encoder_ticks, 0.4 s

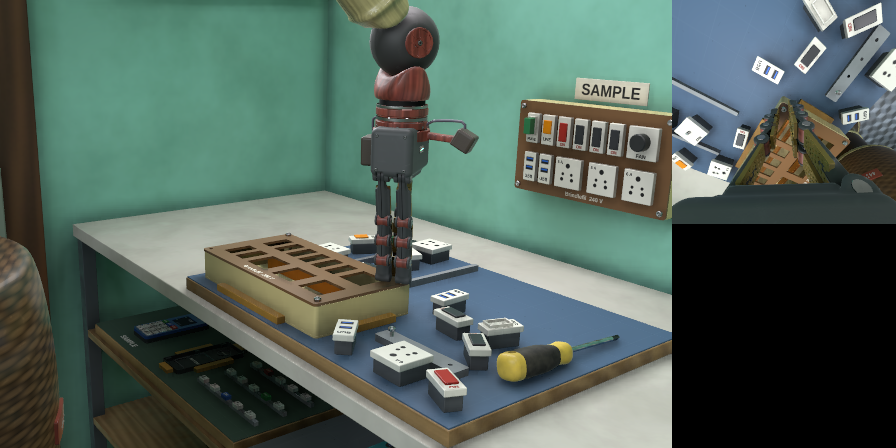R joints -8 19 33 87 0 41 -139, 612 81 85, 1 1 -100, -56 -83 -1, 15. Torso joints 218. Camera 304 -818 380, 24 94 -25, 97 -24 2
1960,2260,2424,3033,2053,2514,469,15,218

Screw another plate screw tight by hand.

1962,2259,2426,3035,2048,2512,175,7,218
